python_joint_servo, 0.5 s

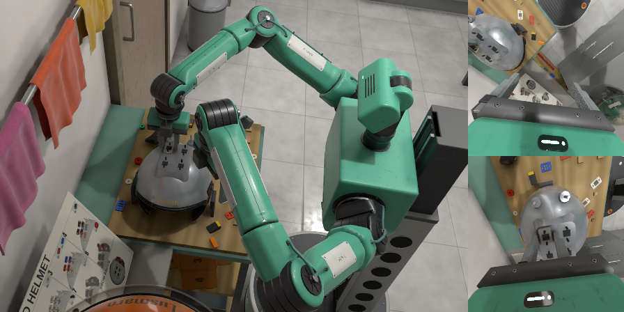R joints 120 9 -108 76 -58 86 -31, 617 25 267, -1 0 -100, -100 -4 1, 33. L joints 138 48 -101 104 -52 106 -83, 462 240 415, -1 0 -100, -62 79 0, 110. Torso joints 504. Base. Camera 388 966 1350, 3 -66 -75, -98 -15 10
right.servo_j([2.088, 0.151, -1.890, 1.322, -1.013, 1.495, -0.544])
right.gripper.move(0.033)
left.servo_j([2.413, 0.831, -1.768, 1.822, -0.911, 1.848, -1.448])
left.gripper.move(0.110)
torso.move(0.504)
base.move(0.000, 0.000, 0.000)

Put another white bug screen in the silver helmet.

right.servo_j([2.110, 0.328, -1.871, 1.498, -1.048, 1.506, -0.691])
right.gripper.move(0.040)
left.servo_j([2.412, 0.830, -1.768, 1.822, -0.911, 1.848, -1.447])
